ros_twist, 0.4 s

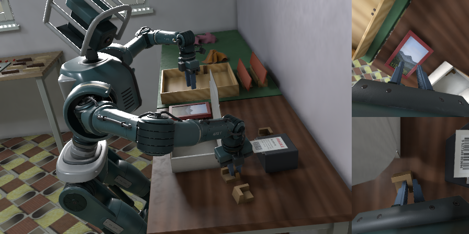R 461 -214 33, 6 28 -96, 96 24 13, 14. L 360 279 154, 1 0 -100, 42 -91 0, 32. Base. Camera 321 -1170 747, -3 89 -46, 99 -3 -12

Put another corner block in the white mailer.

right_twist: {linear: {x: 0.001, y: -0.001, z: 0.012}, angular: {x: 0.00, y: 0.00, z: 0.00}}
right_gripper: {position: 0.011}
left_twist: {linear: {x: 0.000, y: 0.000, z: 0.000}, angular: {x: 0.00, y: 0.00, z: 0.00}}
left_gripper: {position: 0.032}
cmd_vel: {linear: {x: 0.000, y: 0.000}, angular: {z: 0.000}}
